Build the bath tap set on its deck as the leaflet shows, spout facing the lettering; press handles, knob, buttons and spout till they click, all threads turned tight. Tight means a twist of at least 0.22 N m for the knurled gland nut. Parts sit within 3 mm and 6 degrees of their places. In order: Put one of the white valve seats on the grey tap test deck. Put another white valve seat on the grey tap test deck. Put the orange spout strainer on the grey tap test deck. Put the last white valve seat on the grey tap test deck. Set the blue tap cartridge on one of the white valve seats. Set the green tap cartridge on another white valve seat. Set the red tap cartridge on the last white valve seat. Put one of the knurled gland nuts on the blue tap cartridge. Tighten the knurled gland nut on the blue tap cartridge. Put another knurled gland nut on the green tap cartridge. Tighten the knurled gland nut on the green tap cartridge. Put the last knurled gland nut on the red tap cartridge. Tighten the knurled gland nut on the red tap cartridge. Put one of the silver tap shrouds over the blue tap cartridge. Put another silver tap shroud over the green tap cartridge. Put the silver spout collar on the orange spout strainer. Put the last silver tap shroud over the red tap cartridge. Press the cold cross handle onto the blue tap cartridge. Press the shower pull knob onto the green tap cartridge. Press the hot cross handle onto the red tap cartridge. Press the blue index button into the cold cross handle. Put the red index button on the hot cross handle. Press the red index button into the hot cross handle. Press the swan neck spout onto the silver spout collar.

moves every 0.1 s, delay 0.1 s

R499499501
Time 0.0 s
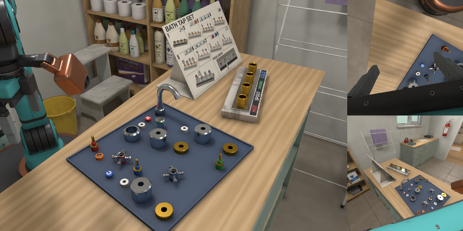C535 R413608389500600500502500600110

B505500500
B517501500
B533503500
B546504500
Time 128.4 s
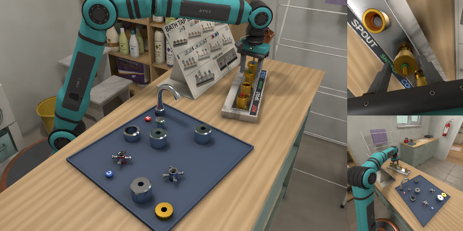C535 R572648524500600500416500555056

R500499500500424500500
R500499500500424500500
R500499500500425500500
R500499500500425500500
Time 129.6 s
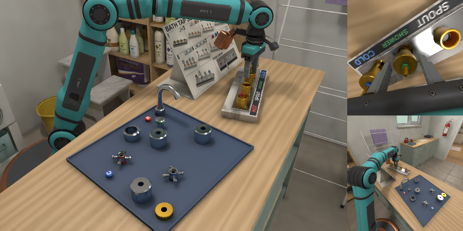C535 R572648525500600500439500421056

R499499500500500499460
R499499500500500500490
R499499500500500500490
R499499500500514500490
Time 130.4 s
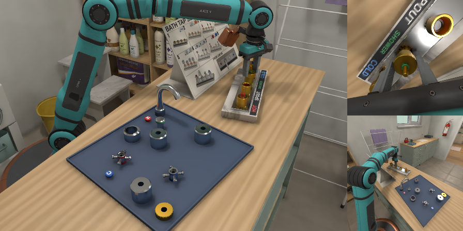C535 R572648525500600500412500452045

R498499499500575500500
R498499499500576500500
R498499500500576500500
R498499500500575500500
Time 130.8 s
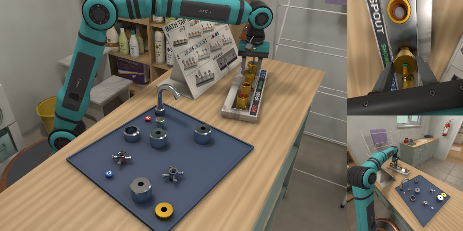C535 R572648525500600500405500531045

R498499500500575500500
R498499500500575500500
R498499500500576500500
R498499500500576500500
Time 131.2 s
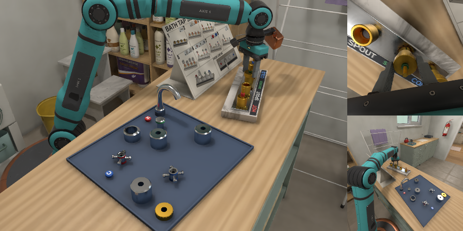C535 R572648525500600500459500591045

R498499500500576500500
R498499500500576500500
R498499500500575500500
R498499500500575500500
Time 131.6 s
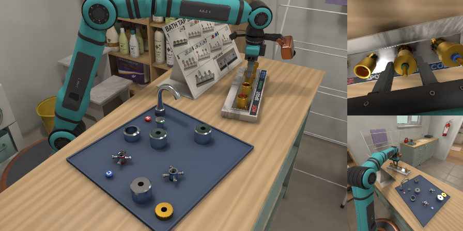C535 R572648525500600500541500591045

R499499501500575500500
R499499501500576500500
R499499501500576500500
R499499500500576500500
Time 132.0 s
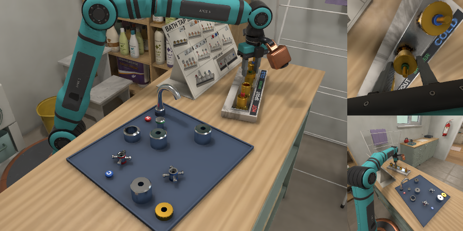C535 R572648525500600500595500532045

R499499500500576500500
R499499500500575500500
R499499500500563500500
R499499500500541500500
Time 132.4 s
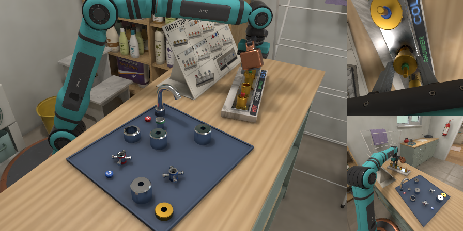C535 R572649525500600500587500451045

hold
hold
hold
hold
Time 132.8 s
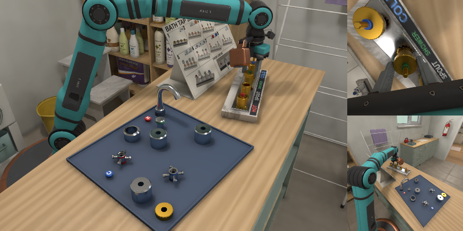C535 R572649525500600500572500430045

hold
R499499500500500500512
hold
hold
hold
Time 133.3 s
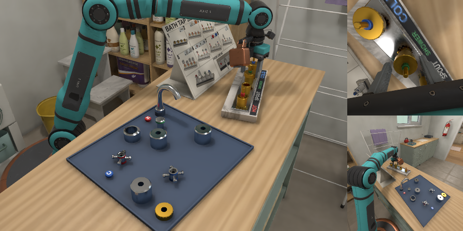C535 R572649525500600500572500430057

R499498500500487500500
R498498500500465500500
R498499500500444500500
R498499500500432500500
R498499500500427500500
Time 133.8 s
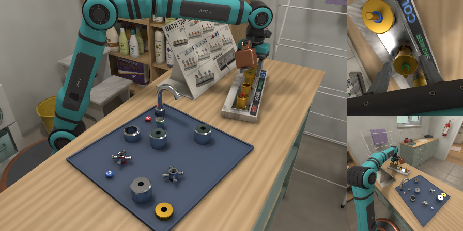C535 R572648525500600500588500453057

R498498500500425500500
R498498500500424500500
R498498499501424500500
R498499499501425500500
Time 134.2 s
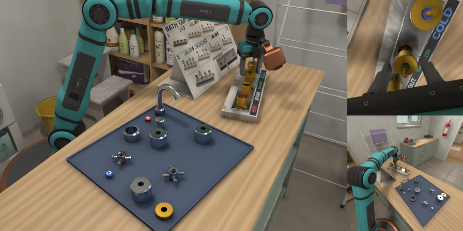C535 R572648525499600500595501532057

R498499499501425499500
R499499499500425499500
R499498499500424499500
R499498499500424500500
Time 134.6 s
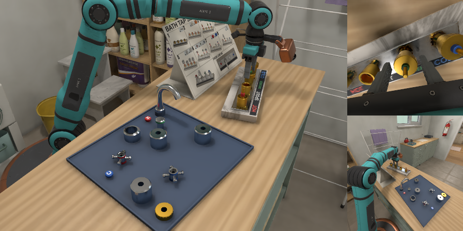C535 R571649525500600500540500592057

R499499499501424500500
R500499499501425500500
R500499499501425500500
R500499499500425500500
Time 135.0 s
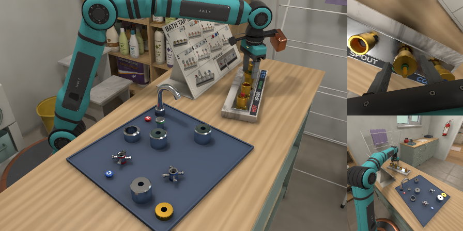C535 R571649525500600500458500591057

R500499499500424500500
R500498499500424500500
R500498500500424500500
R500498500500425500500
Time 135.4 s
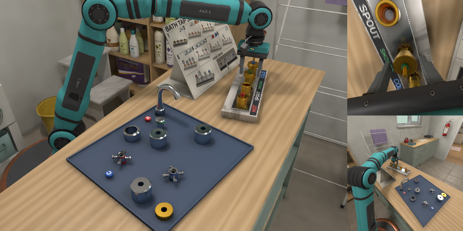C535 R572649524500600500405500530057

R500499500500425501500
R500499500500425501500
R500499501500435501500
R500499501500457500500
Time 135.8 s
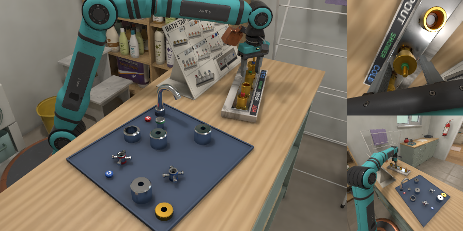C535 R572649524500600500414500450057

R499499501500478500500
R499499500
hold
hold
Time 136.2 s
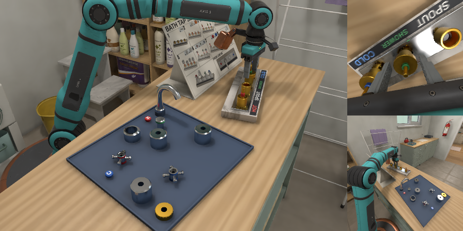C535 R572649525500600500438500421057

hold
R499499500500500500460
R499498500500500500460
R499498500500500500460
R499498500500500500490
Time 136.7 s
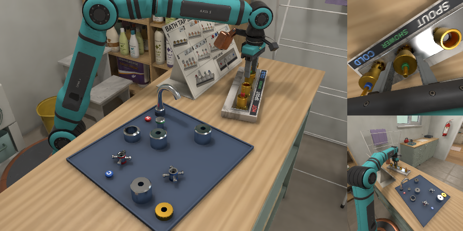C535 R572649525500600500439500421044

R499498500500511500490
R499498499500533500490
R499499499500554500500
R499499499500567500500
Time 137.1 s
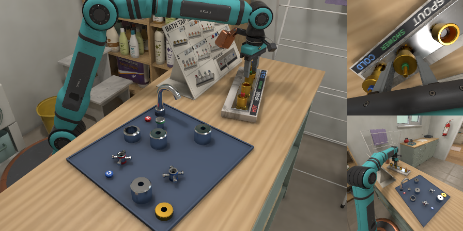C535 R572649525500600500425500434044

R499499499500573500500
R498499499500575500500
R498499499500575500500
R498499499500575500500
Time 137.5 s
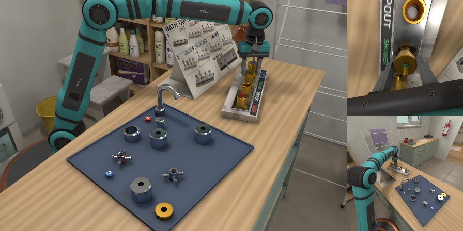C535 R572649525500600500400500507044

R498499500500575500500
R498499500500576500500
R498499500500576500500
R498499500500576500500
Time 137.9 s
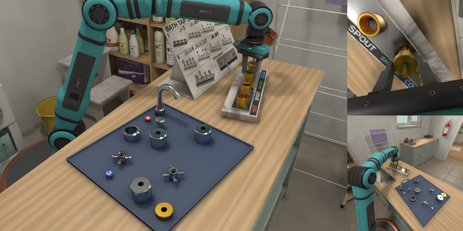C535 R572649525500600500438500578044

R498499500500576500500
R498499500500575500500
R498499500500575500500
R498499500500575500500
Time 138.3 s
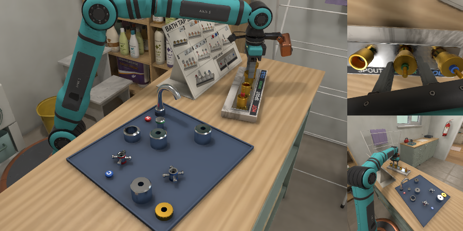C535 R572649525500600500516500599044

R498499500500576500500
R498499501500576500500
R499499501500576500500
R499499501500576500500
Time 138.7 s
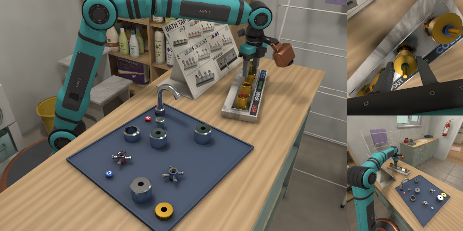C535 R572649525500600500584500554044

R499499500500575500500
R499499500500575500500
R499499500500575500500
R499499500500567500500
